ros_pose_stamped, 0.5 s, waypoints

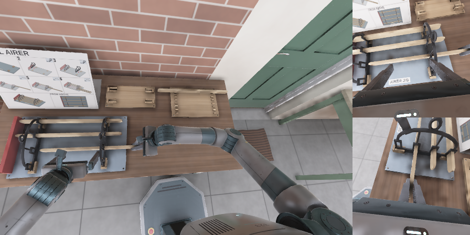R 450 265 904, 4 52 -85, 100 -6 0, 11. L 427 491 960, 50 -4 -87, -7 -100 0, 128. Base. Camera 279 232 1755, 34 -22 -92, -14 -97 18
right_pose: {position: {x: 0.4498, y: 0.2649, z: 0.9035}, orientation: {x: -0.702, y: -0.658, z: -0.199, w: 0.185}}
right_gripper: {position: 0.0109}
left_pose: {position: {x: 0.4269, y: 0.4914, z: 0.9603}, orientation: {x: 0.965, y: -0.032, z: 0.259, w: 0.009}}
left_gripper: {position: 0.1275}
base: {forward: 0.0000, left: 0.0000, turn_left: 0.000}

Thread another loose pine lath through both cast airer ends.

right_pose: {position: {x: 0.4510, y: 0.2792, z: 0.9041}, orientation: {x: -0.700, y: -0.658, z: -0.204, w: 0.188}}
right_gripper: {position: 0.0000}
left_pose: {position: {x: 0.4268, y: 0.4909, z: 0.9606}, orientation: {x: 0.965, y: -0.033, z: 0.259, w: 0.009}}
